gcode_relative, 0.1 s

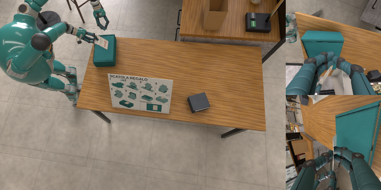R 523 21 196, 74 -8 -67, -67 5 -74, 0, tips 0 -6 145, 12 7 145, -12 5 147. L 584 140 171, 11 -41 -90, 99 -3 13, 0, tips 0 4 145, 12 -4 146, -12 -4 146. Base. Camera 885 -874 1364, -5 34 -94, 99 -9 -8

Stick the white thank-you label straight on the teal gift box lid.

T1 G91 G1 X2.0 Y0.0 Z-3.4
